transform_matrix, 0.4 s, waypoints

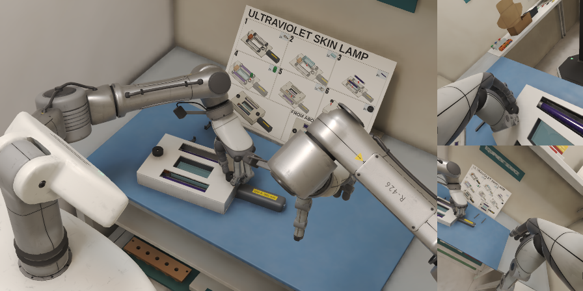R 488 -169 368, 0 0 -100, 100 0 0, 104, tips 9 -10 133, 25 112 135, 7 113 135, -11 113 131. L 700 150 73, 0 -1 -100, 22 98 -1, 24, tips 15 -31 134, 26 -70 135, 7 -72 134, -11 -44 66. Base. Camera -280 -513 1315, 58 42 -70, 60 -80 2
right matrix: 0.000 1.000 -0.002 0.488 1.000 0.000 -0.001 -0.169 -0.001 -0.002 -1.000 0.368; gripper: 0.104; thumb: 0.009 -0.010 0.133; index: 0.025 0.112 0.135; middle: 0.007 0.113 0.135; ring: -0.011 0.113 0.131
left matrix: -0.975 0.222 -0.003 0.700 0.222 0.975 -0.005 0.150 0.002 -0.006 -1.000 0.073; gripper: 0.024; thumb: 0.015 -0.031 0.134; index: 0.026 -0.070 0.135; middle: 0.007 -0.072 0.134; ring: -0.011 -0.044 0.066
base: 0.000 0.000 0.000

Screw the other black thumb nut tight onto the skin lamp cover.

right matrix: 0.000 1.000 -0.001 0.487 1.000 0.000 -0.001 -0.169 -0.001 -0.001 -1.000 0.368
left matrix: -0.994 0.105 -0.004 0.701 0.105 0.994 -0.005 0.151 0.003 -0.005 -1.000 0.072; gripper: 0.027; thumb: 0.015 -0.030 0.133; index: 0.026 -0.073 0.135; middle: 0.007 -0.073 0.134; ring: -0.011 -0.043 0.066
